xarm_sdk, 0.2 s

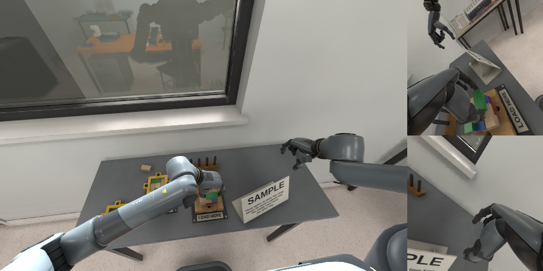R 448 -406 995, 0 1 -100, 100 -1 0, 41, tips 17 7 124, 27 85 125, 6 44 75, -13 40 66. L 386 -78 908, 1 0 -100, -16 99 0, 28, tips 16 -15 123, 26 -74 125, 6 -45 64, -13 -42 57. Base. Camera 130 -11 1517, 68 -9 -72, -13 -99 0
right.set_servo_cartesian([447.8, -405.8, 995.3, -179.8, -0.4, 89.6])
right.set_gripper_position(360)
right.move_thumb(16.6, 7.2, 123.5)
right.move_index(27.0, 84.9, 124.9)
right.move_middle(5.6, 43.8, 74.7)
right.move_ring(-13.1, 40.5, 66.5)
left.set_servo_cartesian([385.9, -78.5, 908.1, -179.9, 0.3, -171.1])
left.set_gripper_position(249)
left.move_thumb(15.8, -15.0, 123.4)
left.move_index(26.0, -74.2, 124.9)
left.move_middle(5.6, -45.0, 64.1)
left.move_ring(-13.5, -42.2, 57.1)
base.move(0.0, 0.0, 0.0)

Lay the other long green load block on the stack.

right.set_servo_cartesian([448.0, -405.7, 995.2, -179.8, -0.4, 89.6])
right.set_gripper_position(358)
right.move_thumb(17.3, 6.9, 123.5)
right.move_index(27.4, 85.3, 124.9)
right.move_ring(-13.3, 40.5, 65.8)
left.set_servo_cartesian([386.0, -78.7, 906.2, -179.8, 0.3, -170.9])
left.set_gripper_position(113)
left.move_thumb(17.6, -28.8, 121.7)
left.move_index(25.0, -60.5, 121.9)
left.move_middle(5.6, -45.0, 64.0)
left.move_ring(-13.2, -41.4, 57.5)
